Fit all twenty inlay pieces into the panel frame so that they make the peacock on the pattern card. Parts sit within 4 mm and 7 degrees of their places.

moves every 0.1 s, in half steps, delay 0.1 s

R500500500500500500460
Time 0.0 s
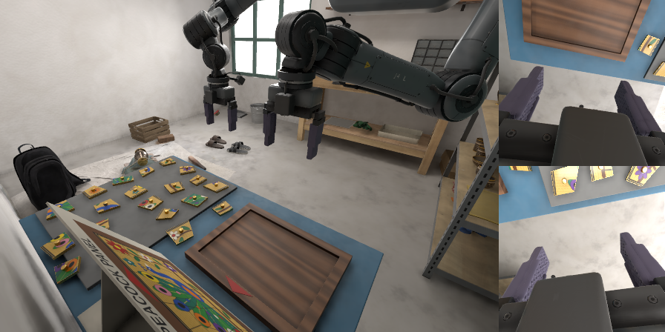C530 R476573442500600500421500561094e475488512 L523558367500600500421500561094e608532380

R500500500500500500460 L513504499
R500500500500500500460 L536512496
L560522493
L581526490
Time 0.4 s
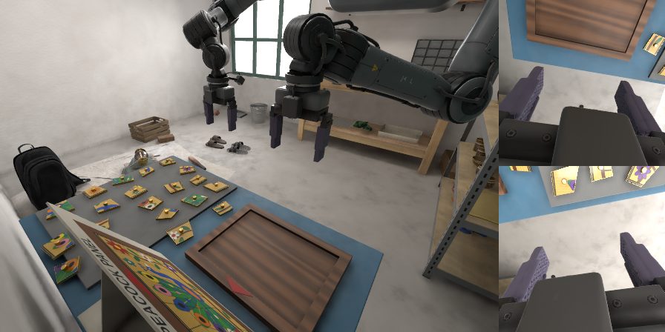C530 R476573442500600500421500561094e475488512 L528560366500600500421500561094e611533380

R500500500500500500460 L592530489
R500500500500500500460 L593532490
R500500500500500500470 L593532490
L594532488
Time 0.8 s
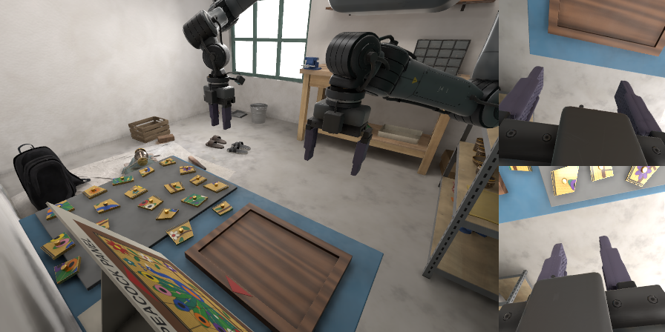C530 R476573441500600500421500561037e475488512 L548567363499600500421500561094e630537383

L594532488
L593532490
L593532490
L594532488
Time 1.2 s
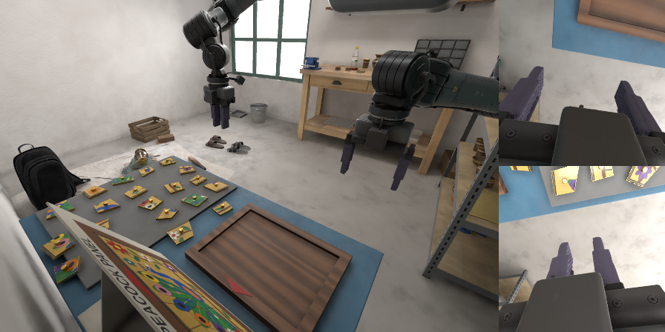C530 R476573441500600500421500561029e475488512 L569574361499600500421499561094e650536390

L594532488
L592532489
L592530489
L592530489
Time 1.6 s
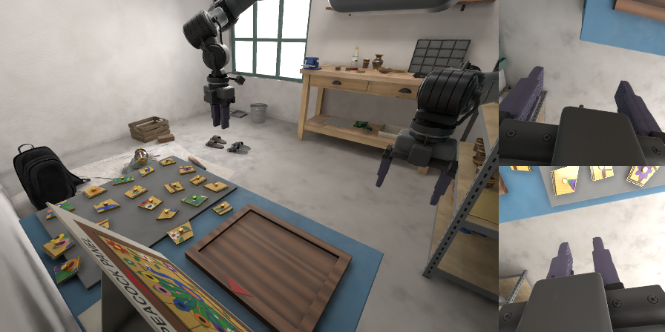C530 R476573441500600500421500561029e475488512 L590581358500600500421499562094e665530403

L589530490
L585530489
L572526490
L553520494
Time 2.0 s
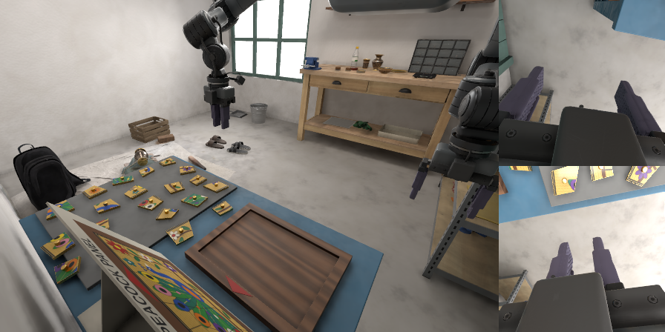C530 R476573442500600500421500561029e475488512 L610588355500600500421499561094e665524424

L531510497
L511504498
hold
hold
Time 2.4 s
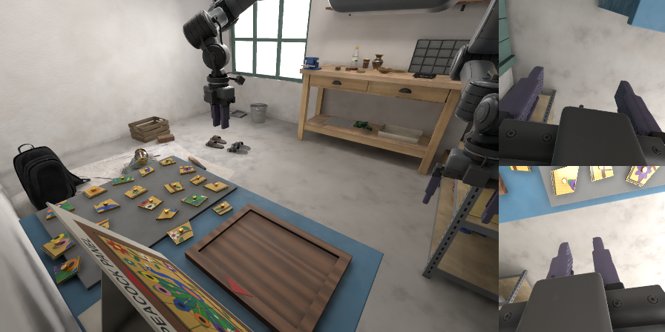C530 R476573442500600500421500561029e475488512 L616590355500600500421500561094e659522432

hold
hold
hold
R497500497499500502500
R488502491498500506500
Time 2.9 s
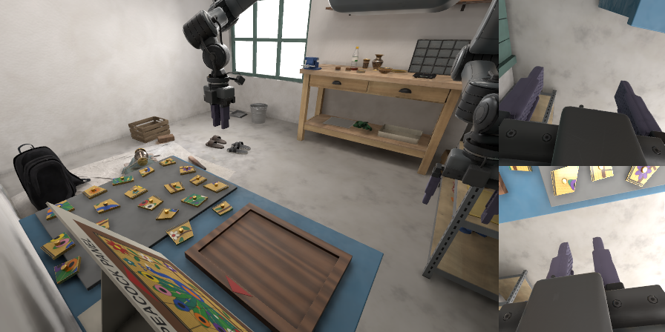C530 R476573441500600500421500561029e475488512 L616590354500600500421500561094e660522432

R478502485495498509500e510514502
R467500479493498512500e516524502
R455500477494498517500e519530501
R443500476493498523500e525534501
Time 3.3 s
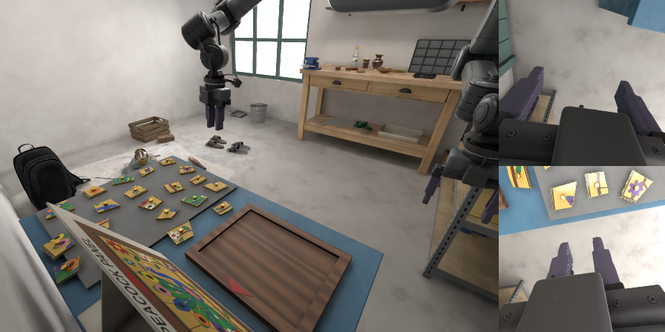C530 R470573438492600496420496560029e477491512 L616590355500600500421500561094e660522432

R432498481494500528500e531540503
R421494490497504531500e537544503
R407490504501510532500e544548502
R394484522505516534500e549550501
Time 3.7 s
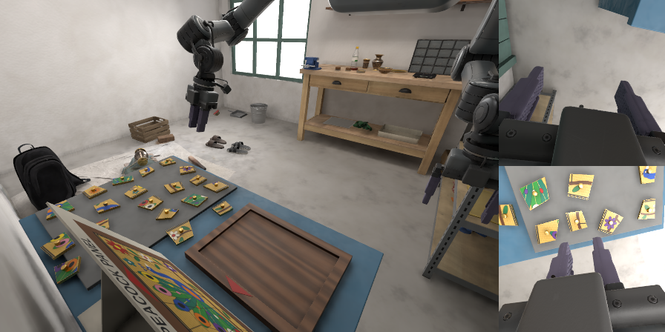C530 R454572435471596493424481562029e484500512 L616590354500600500421500561094e660522432

R385480545506524534500e555552497
R381474562508534531500e555552491
R376468580505546526500e549548482
R376462593499556521500e542544473
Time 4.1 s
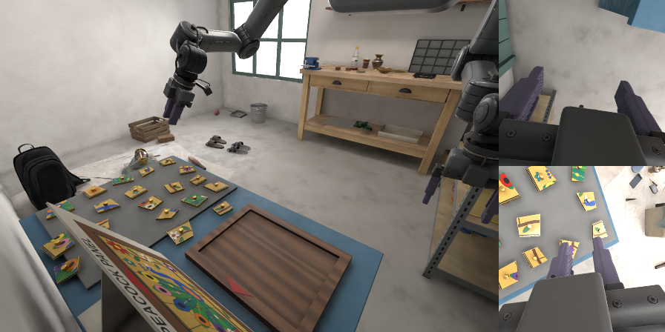C530 R428567446451587507445463575029e495511511 L616590355500600500421500561094e660522432

R382462603491564514500e531544462
R395470615482570508500e522538453
R420488622476574502500e517534449
R452512629472574494500e514530445
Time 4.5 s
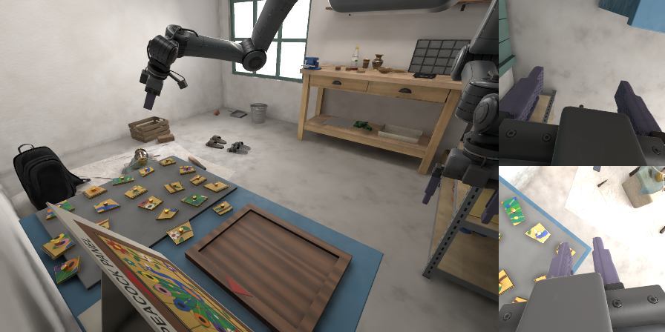C530 R404561470453585524491468594029e502521501 L615590354500600500421500561094e660522432

R487536627471568485500e512526445
R520554618474554479500e513522447
R543558603477536475500e513518458
R553548586483518477500e511512470
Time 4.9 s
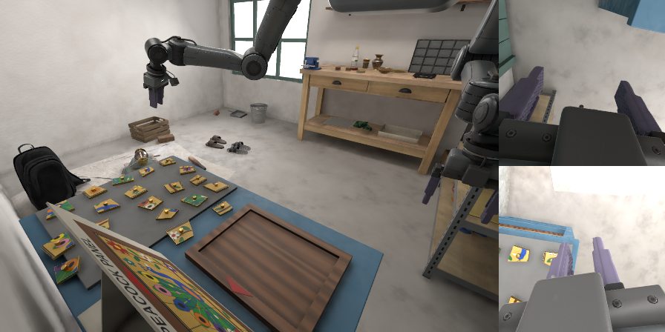C530 R404570497476595521532487594029e505528488 L615590354500600500421500561094e660522432

R551532568488504481500e511508483
R547520558491496484500e509506488
R544514553493490485500e507504494
R540508547492486488500e505504498
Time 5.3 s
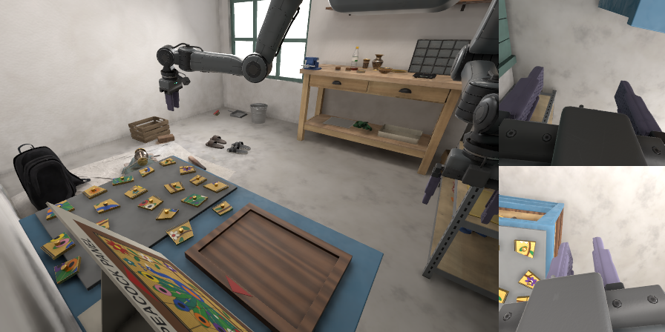C530 R416577511492599512532491594029e507530482 L615590354500600500421500561094e660522432

R537504539493484491500
R534502534495484492500
R529502530494486493500
R527500525493488495500
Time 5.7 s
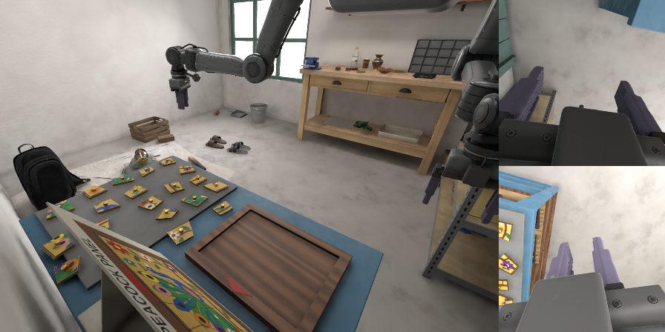C530 R424578520498600505520495598029e508531481 L616590354500600500421500561094e660522432

R522500521495490496500e507502503
R519500518496492499500e509502505
R515500512496492499500
R510500508
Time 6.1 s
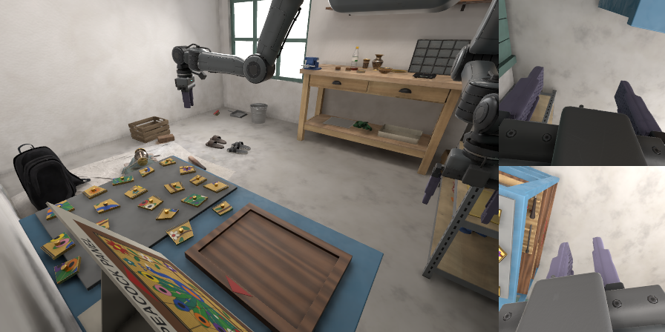C530 R429578524499600501512499599029e509531481 L616590354500600500421500561094e660522432

R505500504
R502500501500498500500
hold
hold
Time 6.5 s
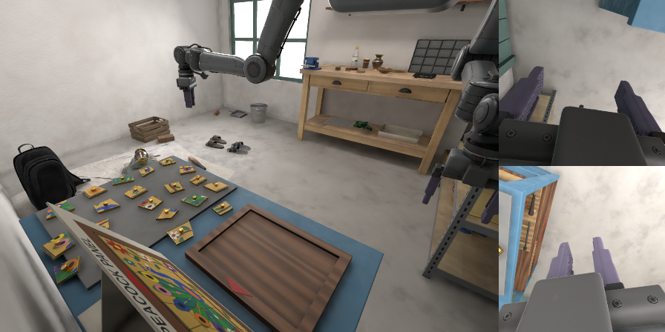C530 R430578525500600500510500600029e509531481 L616590354500600500421500561094e660522432

hold
B499497506
B498492516
B496486527
B494481538
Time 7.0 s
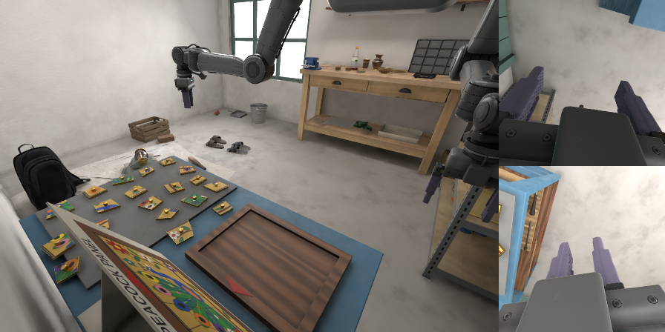C530 R427579523500600500508500600029e507531481 L617590356500600500420500560094e659522435

B493476547
B492471556
B492467563
B491464569
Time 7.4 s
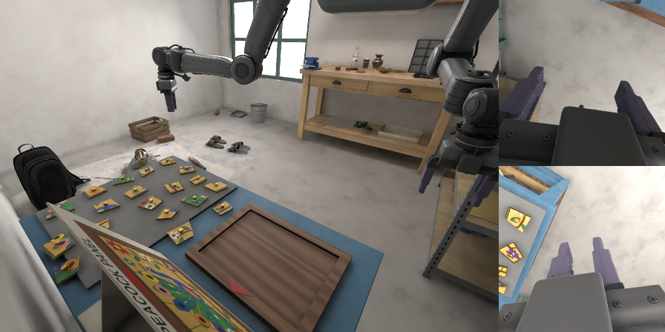C530 R410579507500600500494500600029e495531477 L621590369500600500412500548094e652522453

B491462573
B490462575
B490461576
B491461576
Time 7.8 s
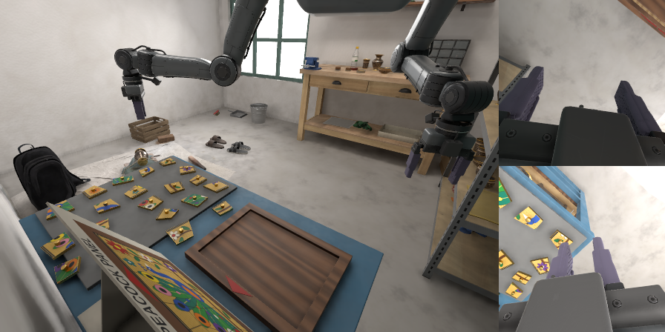C530 R387578478500600500472500596029e477531468 L624590390500600500404500527094e635522479

B491463573
B491465568
B492468563
B493471556
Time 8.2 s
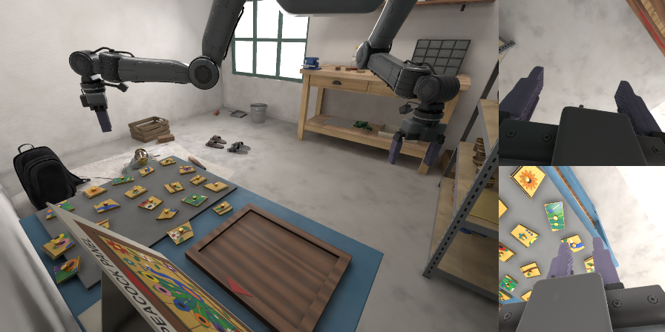C530 R372578444500600500451500587029e462531454 L622590412500600500400500504094e613522500

B493476547
B494481538
B496486528
B498491517
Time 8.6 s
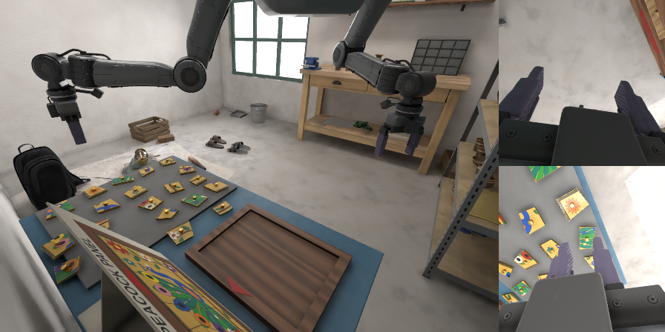C530 R366578420500600500438500578029e454531443 L618590425500600500401500489094e596522512

hold
hold
hold
hold
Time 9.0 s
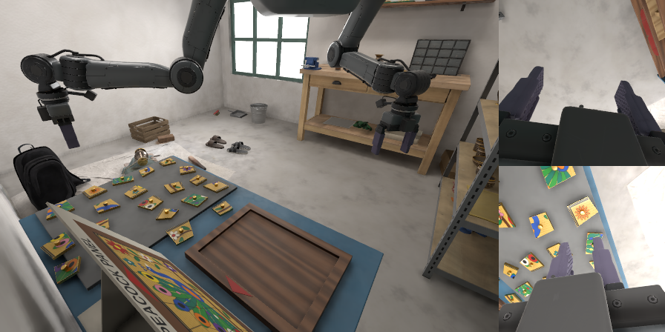C530 R366578414500600500436500577029e452531441 L617590428500600500401500486094e593522514

hold
hold
hold
R500502500 L500502500
R500510500e500510500 L500510500e500510500
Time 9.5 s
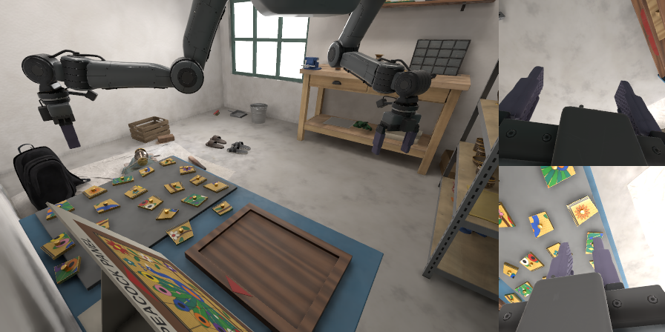C530 R366578414500600500436500577029e452531441 L617590428500600500401500486094e593522514

R500522500e500524500 L500522500e500524500
R500536500e500536500 L500536500e500536500
R500548500e500540500 L500546500e496540499
R500550500e502540501 L500550500e494542498
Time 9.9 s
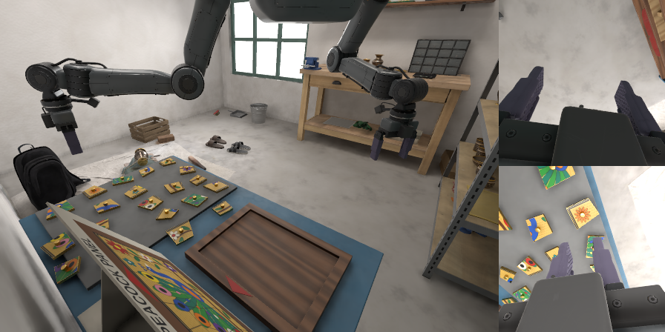C530 R366585414500600500436500577029e452536441 L617596428500600500401500486094e593527514

R500544500e500540500 L500544500e498540499
R500540500e500540500 L500540500e500540500
R500540500e500540500 L500540500e500540500
R500540500e500540500 L500540500e500540500
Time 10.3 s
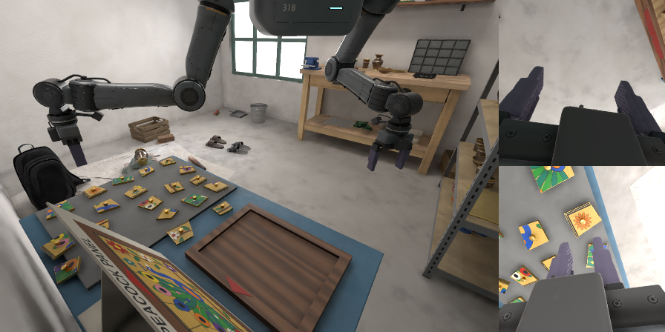C530 R365595414500600500436500577029e452545441 L617606428500600500401500486094e592536513

R500538500e500540500 L500538500e502540501
R500538500e500540500 L500538500e502540501
R500532500e500540500 L500532500e503538503
R500520500e500534500 L500520500e505532504
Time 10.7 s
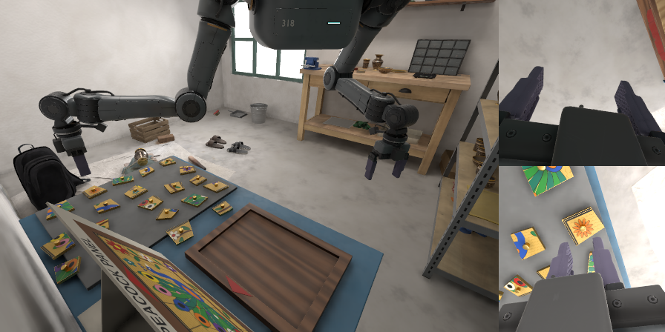C530 R366604414500600500436500577029e452554441 L617615428500600500401500486094e592545513

Le504516501
hold
hold
hold
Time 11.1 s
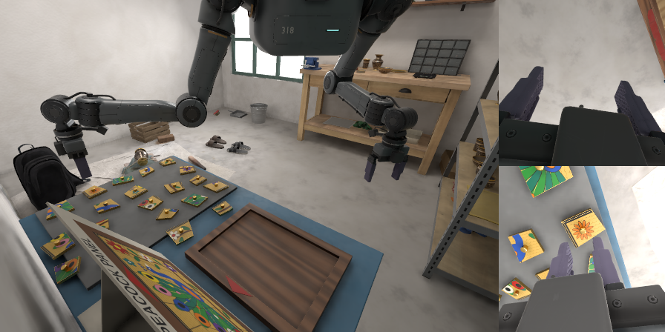C530 R365605414500600500436500577029e452558441 L617616428500600500401500486094e593549514

hold
R501514503500498500500
R501528503500496500500
R501544503500496500500
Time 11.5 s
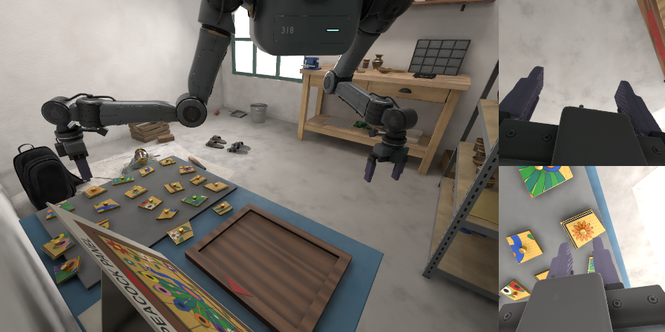C530 R366607415500600500435500576029e452558441 L617616428500600500401500486094e593549514

R501552503500494500500
R502550501500494500500
R500544500500496500500
R500532500500496500500
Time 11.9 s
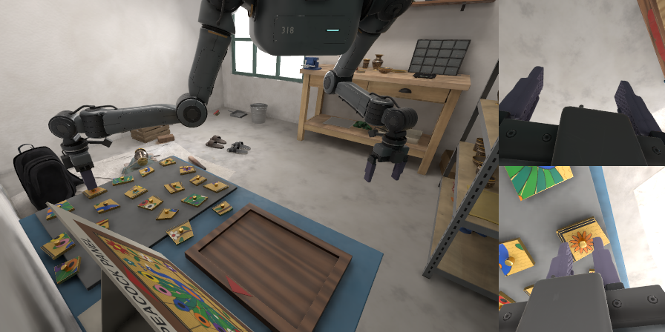C530 R366618415500600500432500573029e453558441 L617616428500600500401500486094e593549514

R500520500500496500500
R500510500
hold
hold
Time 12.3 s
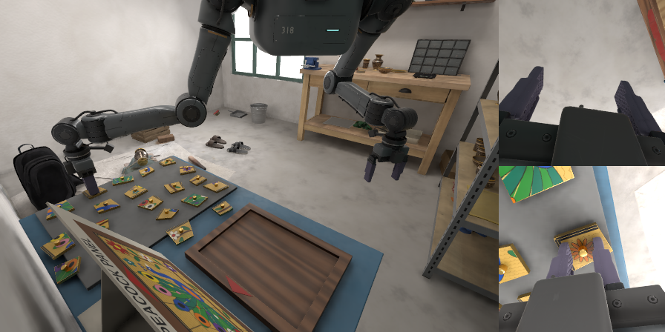C530 R366622415500600500430500572029e452558441 L617616428500600500401500486094e593549514

R500500500500500500471
hold
hold
hold
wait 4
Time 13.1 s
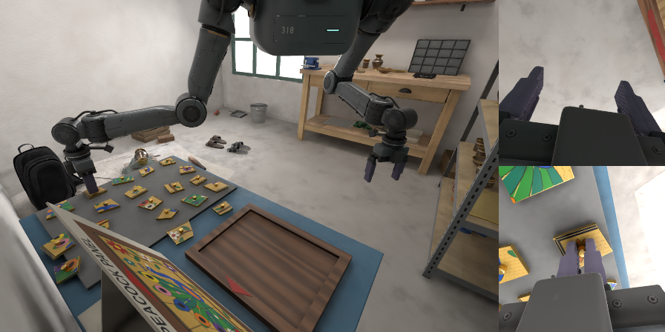C530 R366622415500600500430500572011e452558441 L617616428500600500401500486094e593549514

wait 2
R505476498
R517454494
R547454477
R580466464
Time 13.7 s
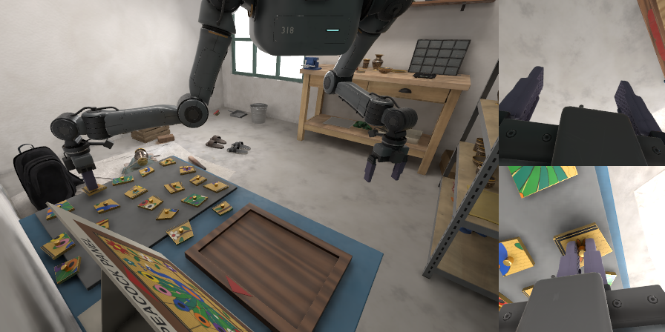C530 R367617414500600500430500572011e454559441 L617616428500600500401500486094e593549514

R596482459
R599494458 L502500501
R599500458
R600500456
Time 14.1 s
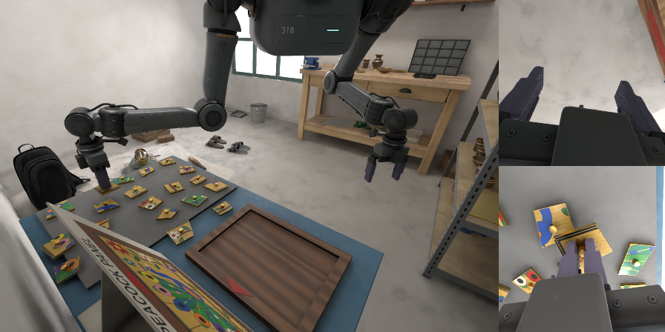C530 R387612405500600500430500572011e469563444 L617616428500600500401500486094e593549514

R600500454
R598502455
R597502457
R597500457500502500500
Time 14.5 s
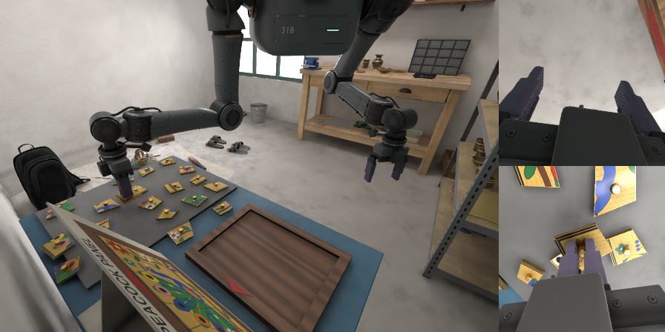C530 R409612395500600500430500572011e481564450 L617616428500600500401500486094e593549514

R598500455
R598500455
R597500453
R597500453
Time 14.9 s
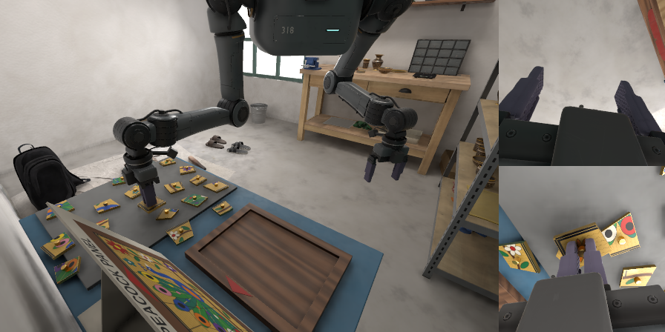C530 R431612385499600500431499573011e486564457 L617616428500600500401500486094e593549514

R595498450
R594500449
R592500447
R593500445
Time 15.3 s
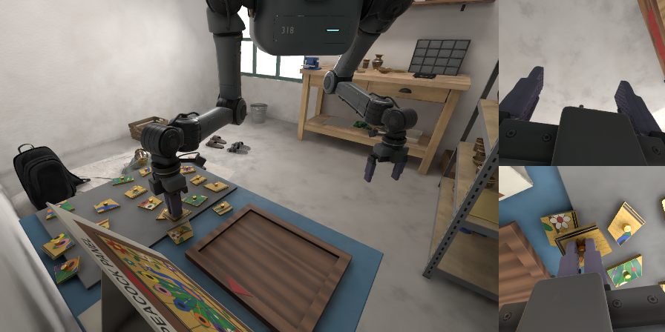C530 R453612374499600500431499572011e483564459 L617616428500600500401500486094e593549514

R592500442498502499500
R591500440
R587498438
R588498437501500498500
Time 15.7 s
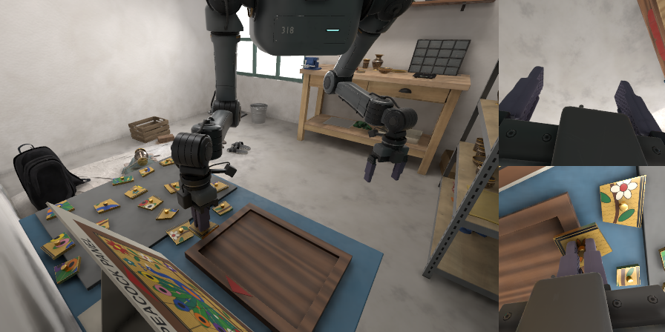C530 R473612361499600500432500573011e480564451 L617616428500600500401500486094e593549514

R586498436
R586498434
R585500433
R583500431498502499500
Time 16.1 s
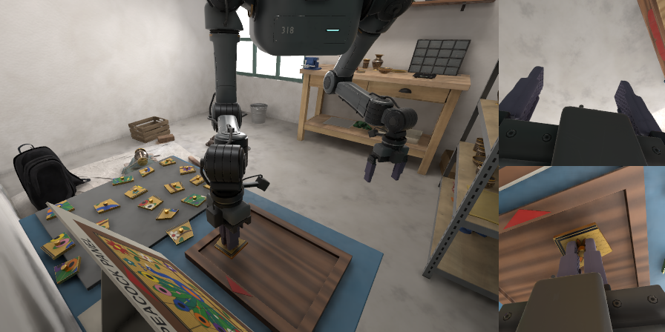C530 R492612347500600500432500573011e482563436 L617616428500600500401500486094e593549514

R582498428
R578498427
R575502430
R568506433
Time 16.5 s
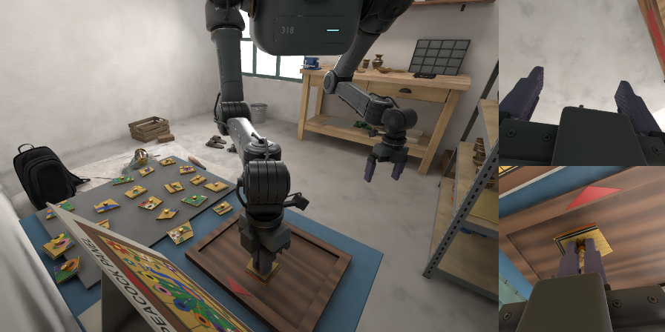C530 R511612331500600500433500574011e490558418 L617616428500600500401500486094e593549514

R550514450
R533518468
R516514487500500500500
hold
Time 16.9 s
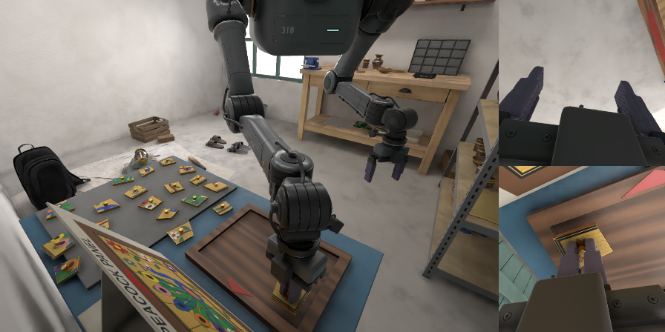C530 R522615319500600500432500574011e498550406 L617616428500600500401500486094e593549514

hold
hold
R497508497
R497516497
